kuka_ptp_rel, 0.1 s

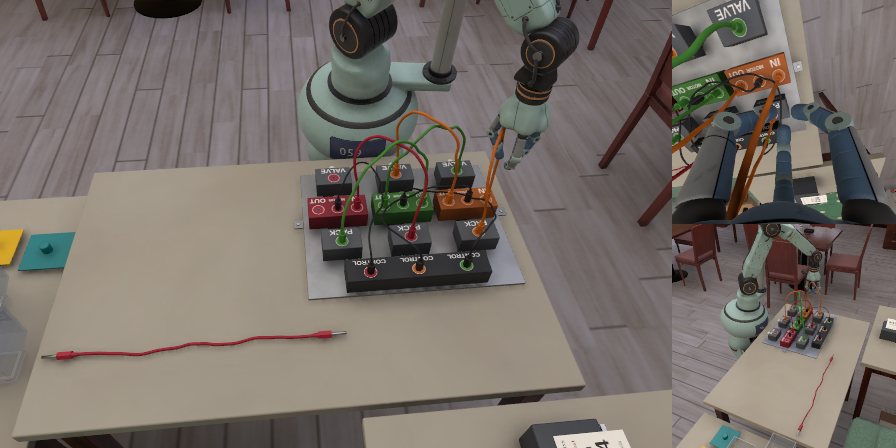R joints -47 13 114 -7 47 -1, 284 305 193, 0 0 -100, 61 79 0, 20, tips 0 -18 147, 16 9 147, -16 9 147. Torso joints 283. Base. Camera 1067 -35 884, -65 -1 -76, -3 100 1

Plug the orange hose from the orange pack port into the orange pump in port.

PTP_REL {A1 0.37, A2 -0.36, A3 -3.49, A4 0.36, A5 3.78, A6 -0.93}
